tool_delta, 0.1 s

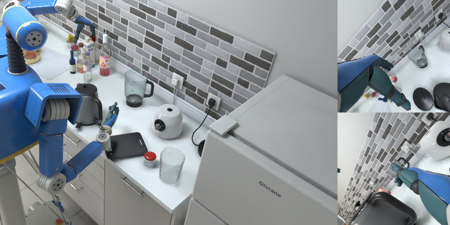R -213 1136 1471, -60 -13 79, 80 2 61, 0, tips 64 96 80, 23 81 105, 5 84 111. L -342 838 1673, 0 100 0, -66 0 -75, 96, tips 15 12 123, 21 -106 124, 4 -106 125. Base. Camera 1292, 7 60 79, 99 -12 0

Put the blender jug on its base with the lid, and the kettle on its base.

R498490514499500500500t500500500i500500500m500500500 L500500500500500500500 B500500500
